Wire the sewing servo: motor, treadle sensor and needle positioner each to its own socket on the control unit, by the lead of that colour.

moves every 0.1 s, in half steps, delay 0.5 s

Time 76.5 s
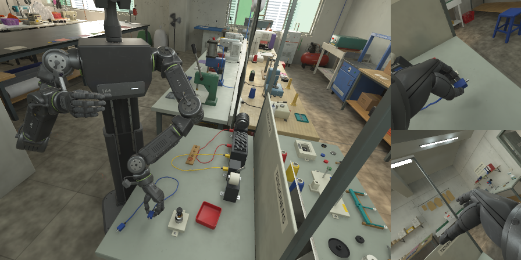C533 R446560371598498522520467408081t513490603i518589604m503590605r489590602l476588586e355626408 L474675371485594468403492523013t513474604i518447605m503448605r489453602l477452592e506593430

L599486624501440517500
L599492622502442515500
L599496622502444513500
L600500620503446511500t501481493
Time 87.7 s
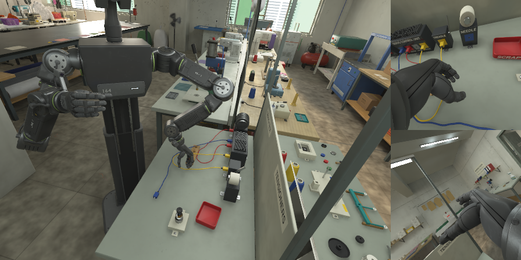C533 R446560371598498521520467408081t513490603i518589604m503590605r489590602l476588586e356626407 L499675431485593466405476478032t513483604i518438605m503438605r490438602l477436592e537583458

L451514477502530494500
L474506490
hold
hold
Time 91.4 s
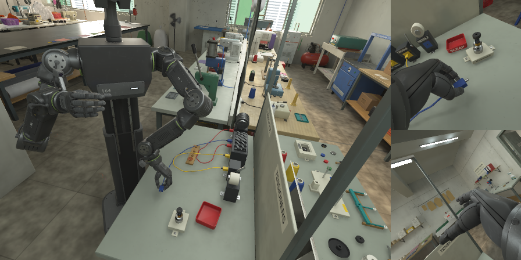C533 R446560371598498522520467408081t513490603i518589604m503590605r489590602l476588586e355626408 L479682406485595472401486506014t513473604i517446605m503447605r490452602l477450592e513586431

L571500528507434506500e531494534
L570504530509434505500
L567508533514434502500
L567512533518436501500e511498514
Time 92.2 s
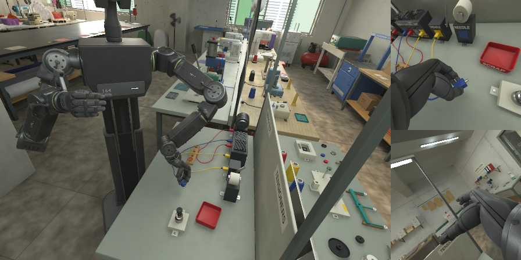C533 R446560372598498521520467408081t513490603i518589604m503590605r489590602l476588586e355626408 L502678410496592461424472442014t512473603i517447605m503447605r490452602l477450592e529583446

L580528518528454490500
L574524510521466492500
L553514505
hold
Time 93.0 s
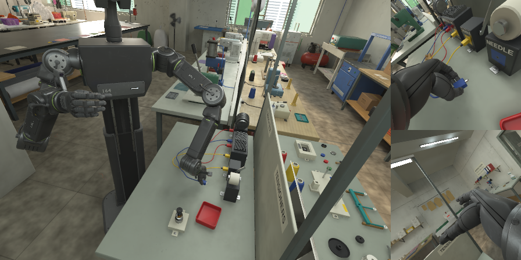C533 R446560371598498521520467408081t513490603i518589604m503590605r489590602l476588586e355626408 L526686420518598492473497404014t512473603i517447605m503447605r490452602l477450592e527586445

L518498495503502497500
L539496489506506493500
L557496484509506492500
L563496484508508494500t500483495i500512496m501508497
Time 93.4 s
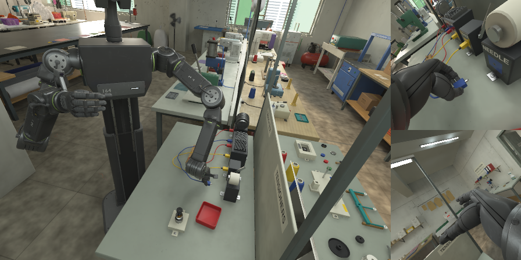C533 R446560372598498521520467408081t513490603i518589604m503590605r489590602l476588586e355626408 L530687420519598495477500403014t512473603i517447605m503447605r490452602l477450592e526588445

L557496486506506495500
L547498489
L536498492t503479493i499510497m500508498r500501500l500501500
L526498495
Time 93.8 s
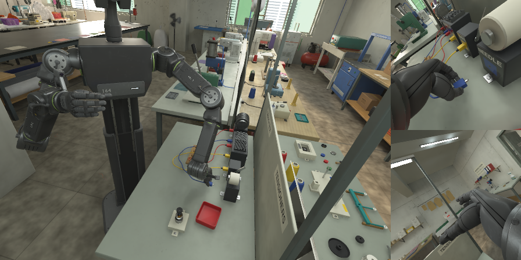C533 R446560372598498521520467408081t513490603i518589604m503590605r489590602l476588586e355626408 L534687419520598497475502403014t512473603i517447605m503447605r490452602l477450592e526588444

L518498497
L513498500t503479492i500512496m501509497r500502500l500502500
L509498498
L509498498
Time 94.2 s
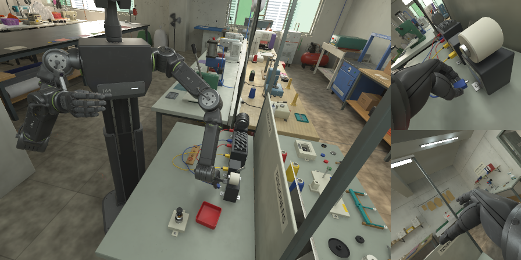C533 R446560371598498521520467408081t513490603i518589604m503590605r489590602l476588586e355626408 L542687416522597499472506404014t511474604i518448605m503447605r490452602l477450592e524590443

L509498498
L509498497r500503499
hold
hold
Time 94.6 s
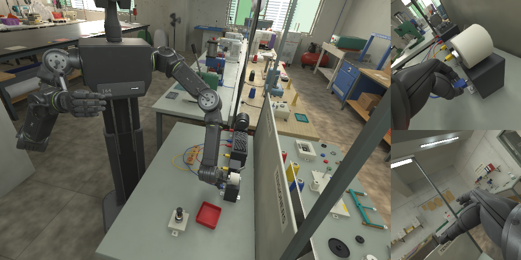C533 R446560371598498521520467408081t513490603i518589604m503590605r489590602l476588586e355626408 L546686416523597499472506404013t512473604i518447605m503447606r490453602l477452592e523591443

hold
hold
Lt505466482i499520492m500513494r501505498
L507498498t508454466i499529485m501518491r501507497
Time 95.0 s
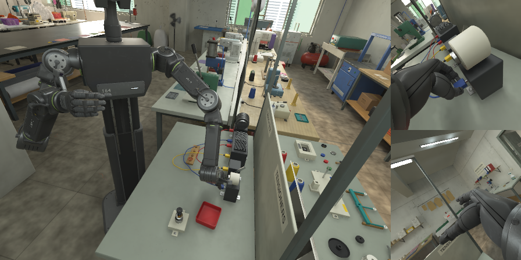C533 R445560372598498521520467408081t513490603i518589604m503590605r489590602l476588586e355626408 L546686415522597499472506404013t512473604i518447605m503447606r489453602l477453592e523591443

L507498496t509452462i498531483m501519490r501508497
L510498495
L514498494t509453462l500501500
L517498491t509452462i498532483m496520491
L522498488
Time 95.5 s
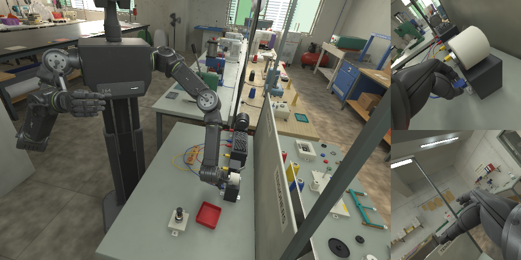C533 R445560372598498521520467408081t513490603i518589604m503590605r489590602l476588586e355626408 L546686415522597499472506404013t512473604i518447605m503447606r489454602l477453592e523592443

L525498487
L526500489t509452461i499534482m501521489r501507497l500501500
L531500488
hold
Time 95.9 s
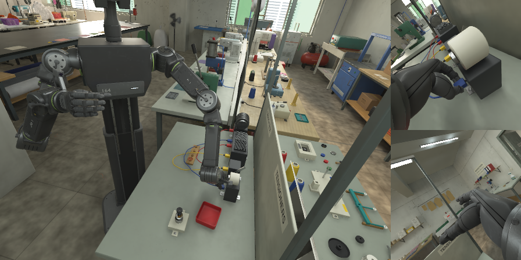C533 R445559372598498521520467408081t513490603i518589604m503590605r489590602l476588586e355626408 L547686415522597500473506404012t513472604i518447605m508447606r489455602l477453592e522592442

hold
hold
hold
L530500492
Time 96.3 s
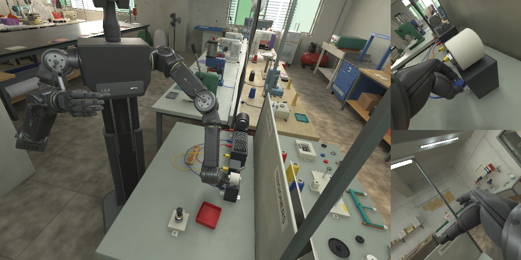C533 R444559372598498521520467408081t513490603i518589604m503590605r489590602l476588586e355626407 L547686414522598500473506404012t513471604i516445606m502448606r489456602l477454592e521593442

L532500491
hold
hold
hold
hold
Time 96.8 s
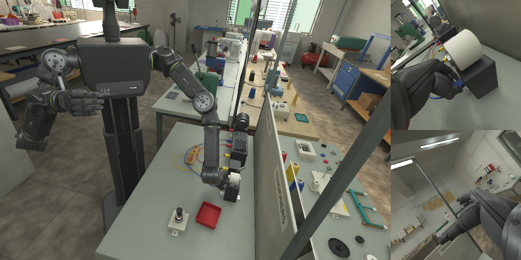C533 R444559372598498521520467408081t513490603i518589604m503590605r489590602l476588586e356626407 L548686414522598500473506404012t511470603i516444606m501448606r489456602l477455592e520594442

L532500491
L536500492
hold
hold
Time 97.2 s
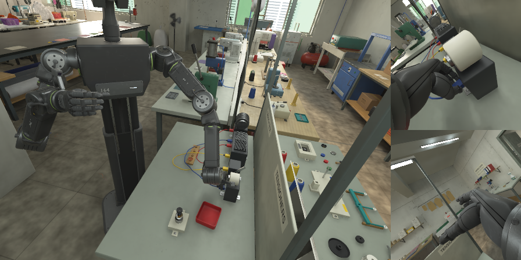C533 R444559372598498521520467408081t513490603i518589604m503590605r489590602l476588586e356626407 L548686414521598500473506404012t511470603i516444606m500448606r489456602l477455592e520594441

hold
hold
L534500491
L536500492
hold
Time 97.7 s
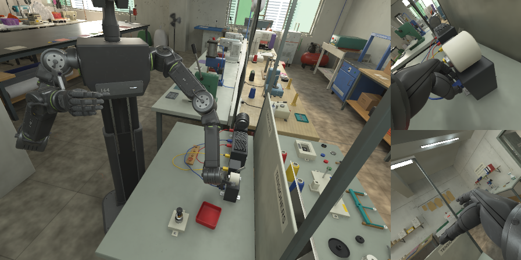C533 R444559372598498521520467408081t513490603i518589604m503590605r489590602l476588586e356626407 L549686414521598500473506404012t511471603i516444606m500447606r489456602l477455592e520594442

hold
hold
hold
L523500492t511456469i500532484m504521490r503509496l500501500
L516502496t510461477i500528488m504519492r502508497
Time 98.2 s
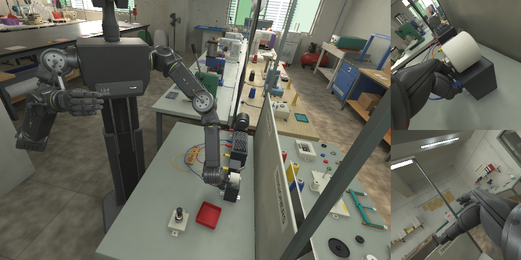C533 R444559372598498521520467408081t513490603i518589604m503590605r489590602l476588586e356626407 L549686414521598500473506404012t511470603i516444606m500447607r488455602l477455592e520594442

L508502500t509465482i500526490m504517493r502508497
L501502502t508468484i500524491m502517493r502507497
L494502505t507469485i500523491l500501500
L493502504t506470487i499521492m500516494
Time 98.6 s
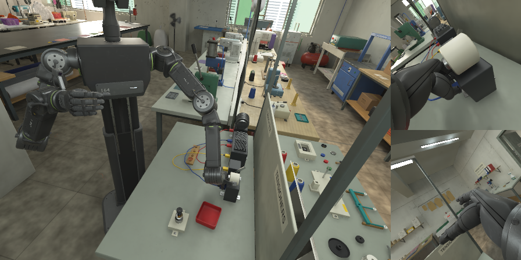C533 R444559372598498522520467408081t513490603i518589604m503590605r489590602l476588586e356626407 L550686414521598500473506404012t509470603i516445606m500446607r488453603l477455592e520594442

L495500503t504471487i496520492m501515494r500505498
L498500501i495519493
Lt503471488m502514494
Lt503472488
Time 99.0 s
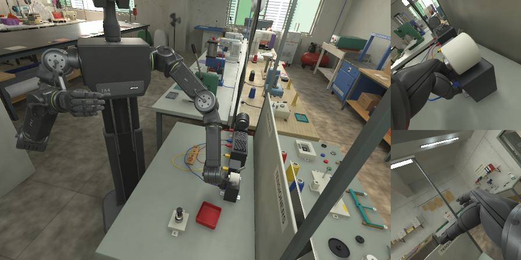C533 R445559372598498522520467408081t513490603i518589604m503590605r489590602l476588586e356626407 L549686414522598500473506404012t510471604i518446607m504446608r489453603l477456592e522593442

hold
hold
hold
Lt502475490i497516494m500511495r501502499l500499500
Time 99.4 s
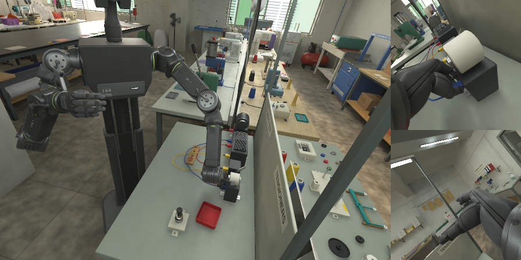C533 R446560371598498521520467408081t513490603i518589604m503590605r489590602l476588586e356626407 L549686415523597499473506404013t513472605i519446607m502448608r489454602l476457592e523592443

L496498501t501489496i498507497m500503497r500495500l498493501
Lt500505499i498496498m500494498r499488500l499484501
Lt499510500i499493499m500491498r499486500l501482500
L497496503t499512500i499493499m500492498r501489500
L497492503t499508500r501494500
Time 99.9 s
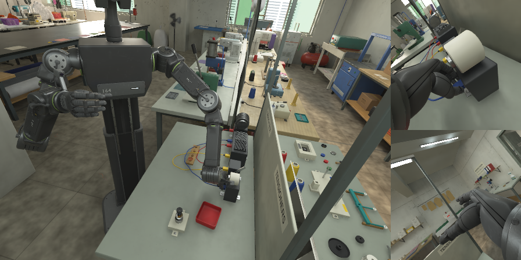C533 R446560372598498521520467408081t513490603i518589604m503590605r489590602l476588586e355626408 L548686415523597499472506404013t513473605i520446607m504448608r489454602l477457592e523592443

L488480507t500503500i500498500m500499500
L474464509498500499500
L450448514492504500500t500499500
L429438522484508499500i500501500
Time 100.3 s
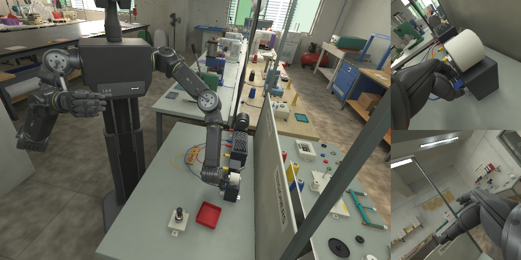C533 R446560371598498521520467408081t513490603i518589604m503590605r489590602l476588586e355626408 L548686414523597499472506404025t513479605i518441605m503441606r488442602l476440593e523592443

L408434527475514499500e548418529
L395434531467518498500
L390440532463520499500
L393446530461520499500
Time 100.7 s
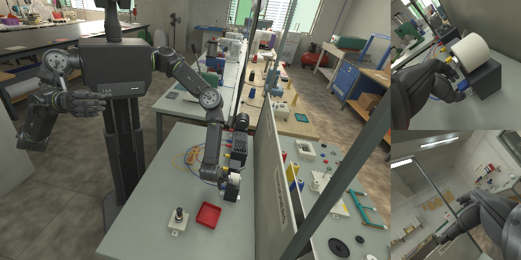C533 R446560371598498521520467408081t513490603i518589604m503590605r489590602l476588586e355626408 L546683415523597499472505404033t512484605i518438605m503438605r489438602l477437592e525589443

L405456526463518499500
L423466521469516499500
L450478514
L472488508490506499500
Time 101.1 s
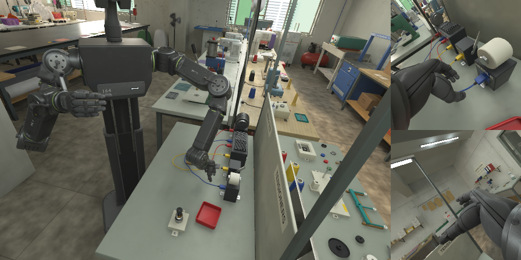C533 R446560372598498522520467408081t513490603i518589604m503590605r489590602l476588586e355626408 L532673418524596483465493407032t512483604i518439605m503438605r489438602l477437592e532577448

hold
hold
hold
hold
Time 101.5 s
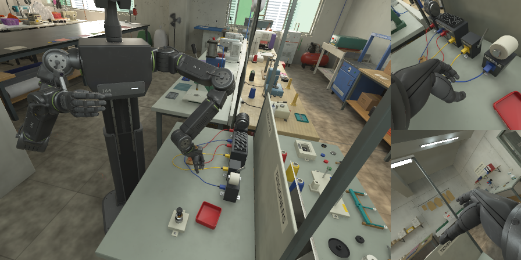C533 R446560372598498522520467408081t513490603i518589604m503590605r489590602l476588586e356626408 L518666421522590463455476414032t512483604i518439605m503438605r489438602l477437592e536571451

hold
hold
hold
hold
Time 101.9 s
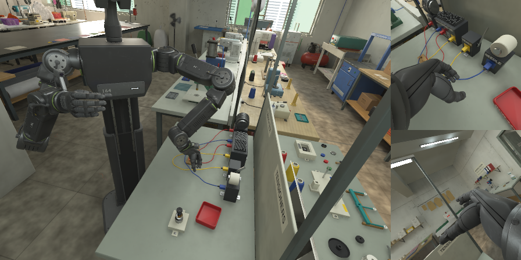C533 R446560371598498521520467408081t513490603i518589604m503590605r489590602l476588586e356626407 L516666422522589460454474415032t512483604i518439605m503438605r489438602l477437592e536571451

hold
hold
hold
hold
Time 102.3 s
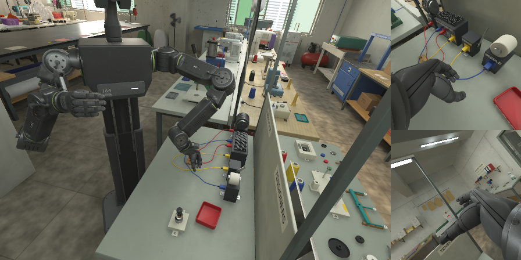C533 R446560372598498521520467408081t513490603i518589604m503590605r489590602l476588586e356626407 L516665422522589460454474415032t512483604i518439605m503438605r489438602l477437592e536571451

hold
hold
hold
hold
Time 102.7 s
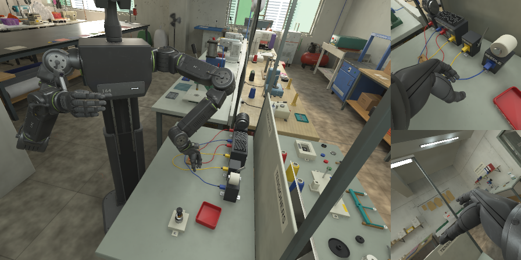C533 R446560371598498521520467408081t513490603i518589604m503590605r489590602l476588586e356626407 L516665422522589460454474415032t512483604i518439605m503438605r489438602l477437592e536571451

done
